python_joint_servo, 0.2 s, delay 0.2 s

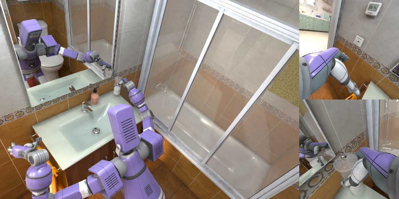R joints 103 46 -28 75 30 -75 88, 731 -427 1069, 70 29 -65, 38 -92 0, 62, tips 16 9 124, 21 85 125, 4 88 125, -13 84 122. L joints 76 67 16 116 57 -100 88, 499 431 1159, 68 -39 -62, -50 -87 0, 96, tips 15 12 123, 21 -106 124, 4 -106 125, -13 -107 122. Torso joints 313. Camera -294 523 2209, 41 -62 -67, -70 -69 20
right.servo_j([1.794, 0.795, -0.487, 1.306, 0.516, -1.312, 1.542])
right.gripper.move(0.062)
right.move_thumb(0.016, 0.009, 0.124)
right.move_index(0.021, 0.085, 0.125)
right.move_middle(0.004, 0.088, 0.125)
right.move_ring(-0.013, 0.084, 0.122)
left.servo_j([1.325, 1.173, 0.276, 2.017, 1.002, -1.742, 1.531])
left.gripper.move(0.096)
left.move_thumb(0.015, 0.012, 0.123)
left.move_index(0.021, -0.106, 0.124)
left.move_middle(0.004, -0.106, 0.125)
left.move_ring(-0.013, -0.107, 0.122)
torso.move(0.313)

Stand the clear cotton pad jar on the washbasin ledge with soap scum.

right.servo_j([1.715, 0.838, -0.447, 1.492, 0.592, -1.370, 1.551])
right.gripper.move(0.047)
right.move_thumb(0.015, 0.031, 0.121)
right.move_index(0.021, 0.073, 0.125)
right.move_middle(0.004, 0.078, 0.124)
right.move_ring(-0.012, 0.080, 0.121)
left.servo_j([1.323, 1.173, 0.278, 2.018, 1.002, -1.742, 1.530])
